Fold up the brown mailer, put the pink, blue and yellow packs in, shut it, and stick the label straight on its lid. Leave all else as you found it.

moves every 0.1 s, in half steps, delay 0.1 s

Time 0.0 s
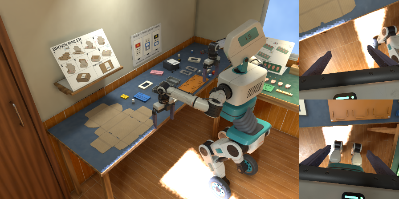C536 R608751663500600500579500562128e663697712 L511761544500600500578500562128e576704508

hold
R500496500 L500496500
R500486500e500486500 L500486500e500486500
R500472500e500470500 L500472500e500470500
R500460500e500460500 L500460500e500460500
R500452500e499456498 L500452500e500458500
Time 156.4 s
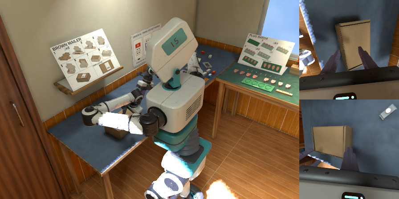C536 R468764603462588471561548563000e564685642 L452762561470591530428458555064e415698492

B500500476
B500500469
L502500501 B500500462
B500500457
R502500501 B500500451
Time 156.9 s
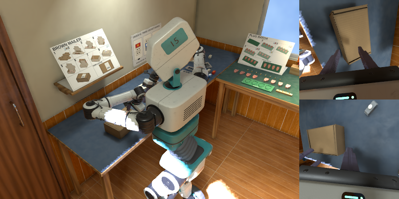C536 R479764610459588475567548556000e576685639 L458762570474591533434458562064e414698503

B500500446
B500500441
B500500437
B500500432
B500500428
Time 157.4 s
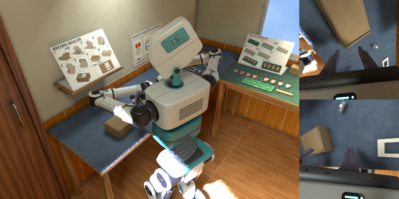C536 R506764621454588486579548538000e609685623 L476762587483591539452458577064e417698536

B500500425
B500500423
B500500421
B500500419
B500500418
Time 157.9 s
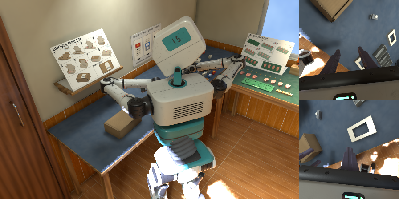C536 R537764625452588499586548515000e634685602 L499762600494591542474458587064e426698563

B500500418
B500500418
B500500418
L502500499 B500500419
B500500421
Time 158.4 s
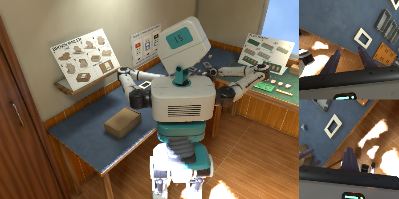C536 R576764617454587516586548485000e662685558 L532762607509591541506458591064e454698600

B500500424
B500500427
B500500430
B500500433
B500500437
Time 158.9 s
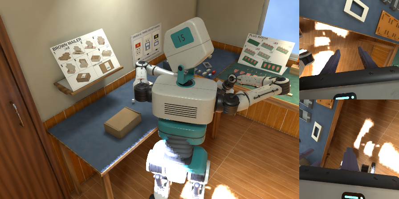C536 R604764601460587528579548461000e670685521 L560762604520591537530458586064e483698619

L498500501 B500500443
B500500448
B500500453
B500500459
B500500465
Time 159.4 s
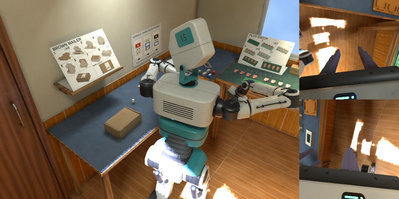C536 R621764586466587535570548447000e670685495 L577762597527591533546458578064e505698627

B500500471
R498500501 B500500478
B500500485
R499500502 L499500502 B500500491
B502500497
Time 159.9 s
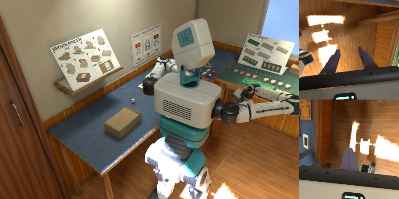C536 R626764579469588537565548441000e669685485 L584762594529591531552458574064e514698629

B509500500
L500502500 B519500501
B531500500
B542500500
B550500500
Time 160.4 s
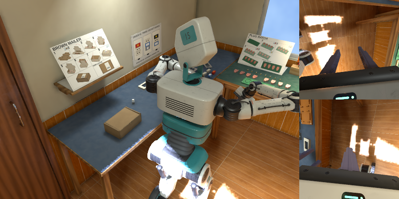C536 R633764590469588537566548442000e676685496 L591762604529590531552458574064e521698639

B557500500
B561500500
B564500500
B564500500
B562500500
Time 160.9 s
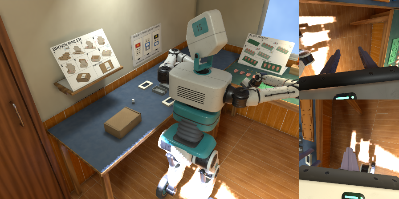C536 R653764618469588537565548441000e695685524 L610762633529591531552458574064e540698667

B558500501
B552500501
B545500500
B535500500
B525500500
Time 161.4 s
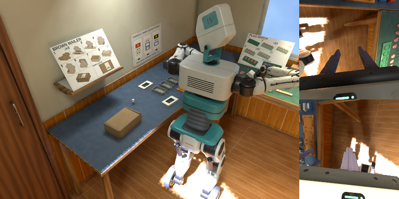C536 R667764639469588537566548441000e709685543 L625762654529591531552458574064e553698687

B513500500
hold
hold
hold
hold
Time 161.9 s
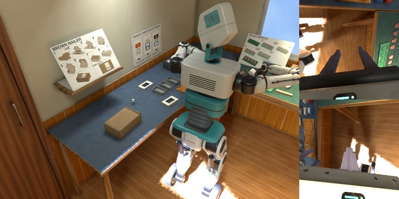C536 R670764643469588537566548442000e712685549 L627762658529591531552458574064e557698692

hold
hold
L487500525504492501500
L470502553509482501496
L455504579513474500500
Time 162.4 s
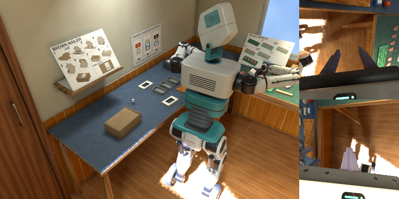C536 R670764643469588537566548442000e712685549 L625762662527590534549456576064e556698693

L445504594517468501493
L440502604520466502500
L437502607520464502500
L437502607520462502500
L437504607520462502495
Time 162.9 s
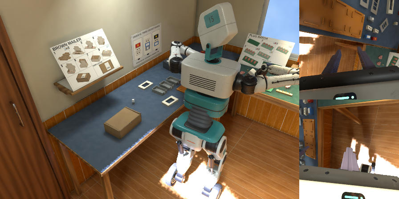C536 R670764643469588537566548442000e713685549 L608763692510582556522443579057e539697695

L434504606520464502500
L434502606521464502497e465494500
Re500500500 L436500605521464502500
L437500603520464502500
L435502601520464502500
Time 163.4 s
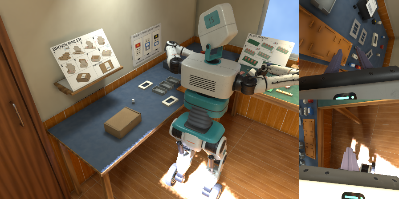C536 R670764643469588537566548442000e712686549 L592763719489571570499430571049e531697695

L433504602520464502495
L435500601520464502500
L436502599520464502497
L437502596519466500500
L444502590519468500500
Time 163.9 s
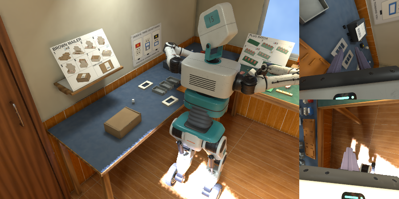C536 R670764643469588537566548442000e713685549 L572764750460556572477417551041e529700695

L456502570515474502500
L471500549511484501500
L487500525506492500500
L496502507502498499500
hold
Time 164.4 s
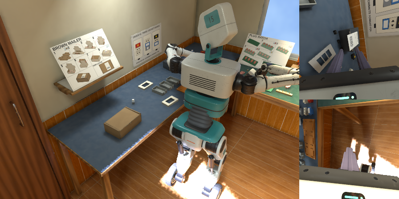C536 R670764643469588537566548442000e713685549 L564764761448550570470413540041e532702695

hold
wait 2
L502498499
hold
hold
L500500500
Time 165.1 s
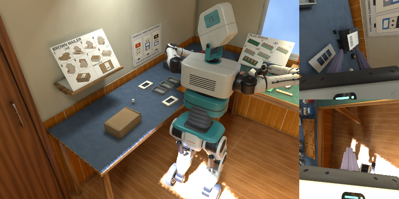C536 R670764643469588537566548442000e713685549 L565764761449550570470413540041e532702695

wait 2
L485510513
L468522526500498500500
L460528533500496500500
L463526536500496500500
L467520535
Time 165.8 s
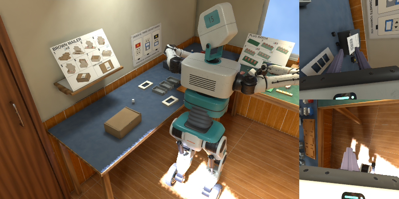C536 R670764643469588537566548442000e713685549 L558769767447550569470413539041e530704695

L471514534
L473510533
L477508528500500500471
L488500516
L497494505500502500460
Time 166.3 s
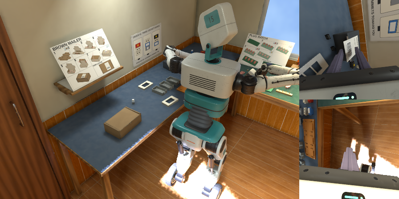C536 R670764643469588537566548442000e713685549 L550772776446550568469413539041e529706694

L502492499
L501492498500500500500
hold
L501496498
L500482500
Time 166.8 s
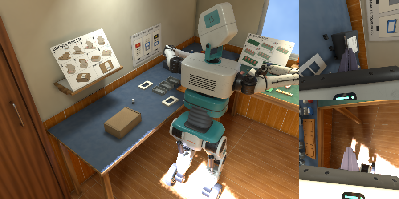C536 R670764643469588537566548442000e713685549 L550770776447550569470413539000e528705694

L499468502
L497460503
L495458504
L497452503
L500448500
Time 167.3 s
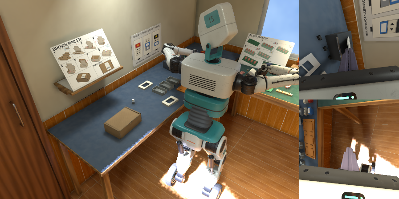C536 R670764643469588537566548442000e713685549 L550761777447550569470413540000e525701694

L503448497
L505454494
L503472497
hold
L500500500
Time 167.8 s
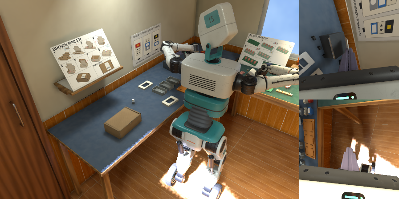C536 R670764643469588537566548442000e713685549 L551750776447550569470413540000e523696694

hold
R503500503499500498510 L503500497
R514496519496502493500 L521500481500508500500
R526492538492504486524 L543500462500516500500
R540488557487506479500 L564498441500524500500
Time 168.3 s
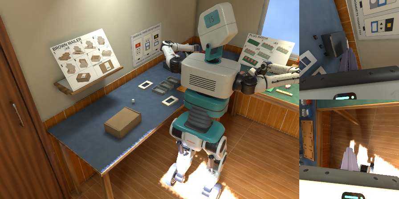C536 R673763647475590535567542439013e712683555 L555750772451550572472413541000e522695694

R550484568486508473520 L580498426500528500500e496490501
R543486560487508477500 L588498419500530500500e507490502
R529490541491506484500e487486540 L592498418500532500500e516494504
R517496520497504490500e487490527 L593500415500534500500e524496503
L595498413500534500500e539480505
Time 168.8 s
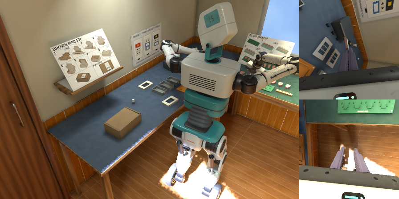C536 R683761660492596526569524432033e707677573 L579749749475550583486413548000e524694694

L593498413500532500500e545478505
L593498413498532501500e557476503
L593500413498532501500e561476500
L593496413500532500500e563482500
L592500411498534501500e571480493
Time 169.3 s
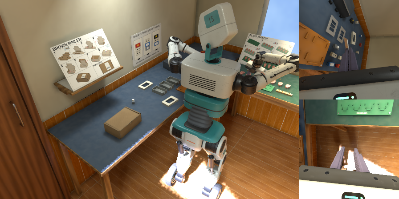C536 R683761660493596526569524432033e707676573 L605749725502550587501413550000e540688695

L595498413500534500500e576472489
L592500411500534500500e575488485
L592498411498532501500
L592498409498532501500
R500500500 L592500409500534500500
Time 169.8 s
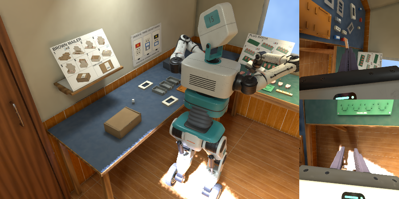C536 R683760660493596526569524432033e707676573 L630748700529550582517413547000e560685691

L590500412499534498500
L583498416499532498500
L567498431500524500500
L548498452498518501500
L524500476
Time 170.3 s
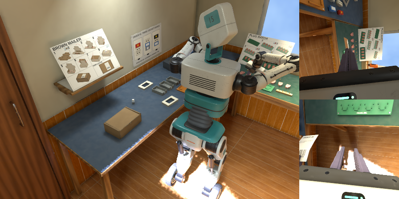C536 R683760660493596526569524432033e707676573 L650748679548550572528413541000e574686685

L506500494500504500500
hold
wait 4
L498500501
hold
hold
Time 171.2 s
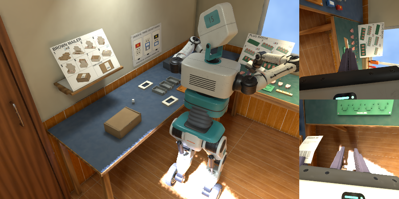C536 R683760660493596526569524432033e707676573 L651748678549550571529413541000e574685685

hold
B496500500
B487500500
B475500500
B462500500
B452500500
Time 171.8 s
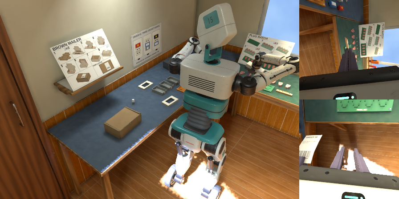C536 R680761656493596526569524432033e704676568 L648748674549550571529414541000e571685680

B444500501
L500498500 B440500501
B439500500
B441500500
B446500501
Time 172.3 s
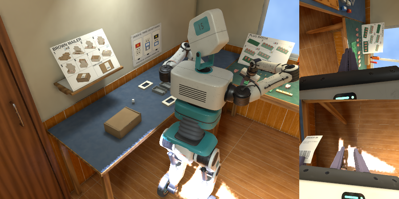C536 R660760628493596526569524432033e683676538 L629748646549550571529413541000e550685650

B453500501
B463500500
B475500500
B489500500
B498500502
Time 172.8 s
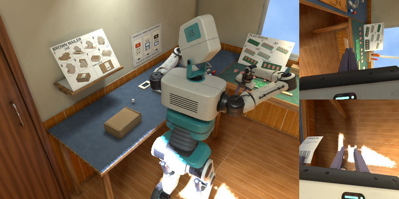C536 R648760611493596527569524432033e673676523 L616747629549550571529413541000e539685635

B500500507
B499500515
B497500522
R498500501 L498500501 B496500528
L498500501 B495500535
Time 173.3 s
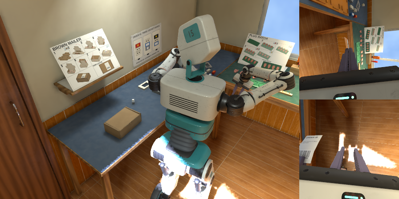C536 R643760616491596526573524436033e672676531 L610748632545550574527413542000e532685634

R498500501 B494500541
B493500547
L498500501 B493499552
B492499557
R501500502 B492500562
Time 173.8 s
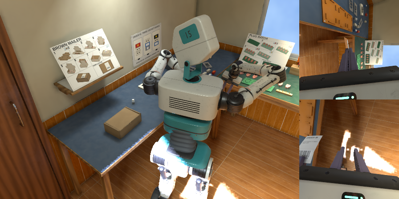C536 R624760629487596524583524450033e667676551 L588748639532550580519413547000e509685626

B491500567
R498500501500498500500 B491499571
B490499574
R500498500500500500500 L500500500500498500500 B490499577
B490499579
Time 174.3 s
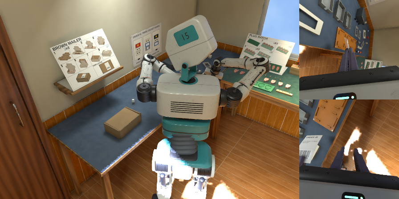C536 R590761642481596519594524474033e652676580 L553748642509550586506413550000e480685608

B490499580
B489500581
R500500500 B489500583
B489499583
B489499582
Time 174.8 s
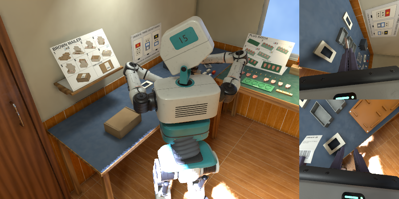C536 R552760645476596513597524502033e632676600 L517748635484550585491413549000e459685585

B490499580
B490499578
B490499576
B490499574
B491500570
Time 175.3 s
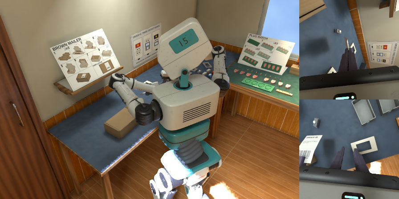C536 R509760635474596504591524534033e596676620 L479748614457550575475414544000e440685544

B492500566
B492500562
B492499557
R502500501 B493499551
R502500501 L502500501 B494500546
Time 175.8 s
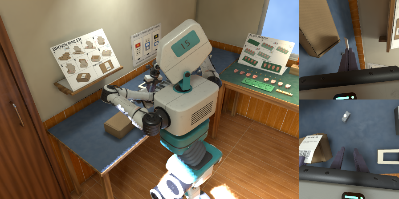C536 R484760621473596499581523553033e574676625 L459748593441550564466414537000e436685520

B495500540
L500500500 B496500534
B497500527
R501500502 B497500520
B498500513
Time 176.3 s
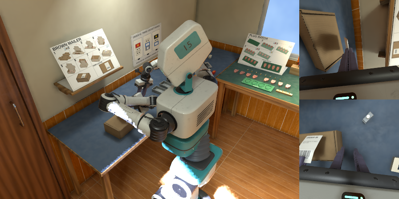C536 R469760608474596495573524564033e558676626 L449748578433550554461413532000e437685502

R502500501 L501500502 B499500507
L501500502500502500500
Le502492501
hold
hold
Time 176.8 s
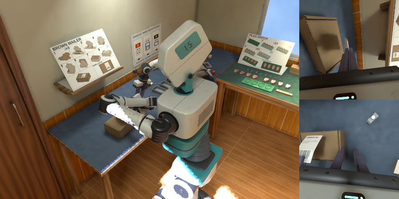C536 R467760606474596494571524566033e555676626 L447748575432550553461413531000e437684499

hold
hold
L499522504
L498542507500498500500
L500546506
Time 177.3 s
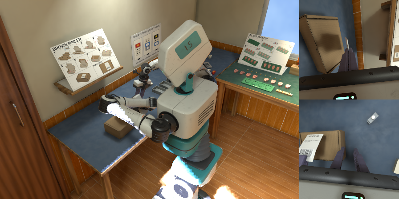C536 R467760606474596494571524566033e555676626 L447752576431550552460413531000e438687500

R498500499 L505542503
R481502487503496497500 L509536495
R463506474509492495500 L512530492
R442510459514488492500 L514528490e511504515
R424512450517486488500 L512528490e517492522
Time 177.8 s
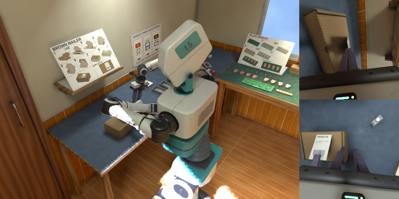C536 R461761602477597497569519570033e549675624 L449761575431550552460413531000e439693503

R416512444517486488500 L510528491e513504517
R419514445518486490500 L508530491e507518510
R432520450515488493500 L506530494e507516510
R449528457510492497500 L504526499500498500514e506516506
R470534471504496499500 L499510502
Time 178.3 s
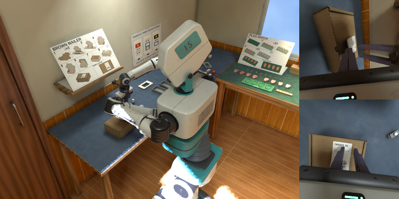C536 R440766588486599509560501580033e520678605 L451769573431550552461413530000e442695507

R482536482 L495494504
R491536492 L495492504
R497530497 L502496499499500496500
R500524500 L515498489492500488500
R500520500 L530500476485502479500
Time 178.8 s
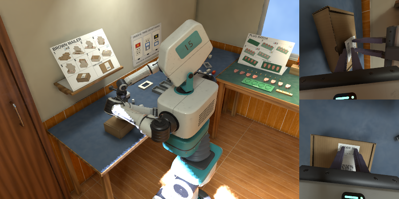C536 R437772585486598510560500580033e514683600 L452769573433554551457416532014e442694506

R502504499 L527498471485502477500
R505488496 L516494470485500479503
R519484486 L491480463490500482500
R531486478 L465468454497502482506
R534500475 L440466441499504482500
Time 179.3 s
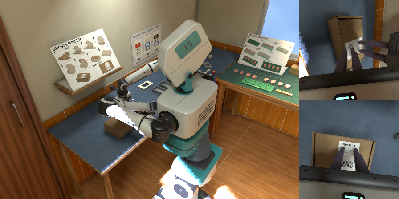C536 R440770582486599510559500580033e515681601 L454765564444569545444428541014e436689498

R528508481 L427470430498504480505
R517522488 L421480426499504477500e470470327
R507528496e494508495 L420488424499504475504e490480323
R502520499e494504495 L420492424499504475500e509492332
R502516499e498506499 L422494428499504477500e523500355
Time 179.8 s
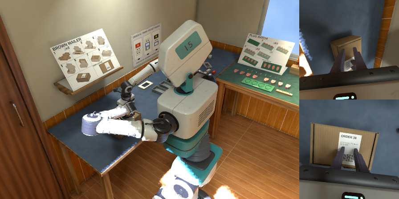C536 R444773579485598511560500580033e517679602 L431759542464581546430443544029e427680446

R502502499 L437498444499502484500
R505486496 L457498463499502490500
R517482487 L479498479498502494500
R531486478 L494498494
R535500477
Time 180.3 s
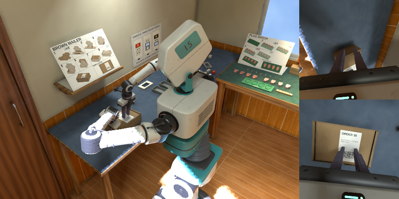C536 R448770576486599510560500580033e519676603 L421758533473584547426451546029e431682430

R528510481
R515522487
R506528494
R502520499
hold
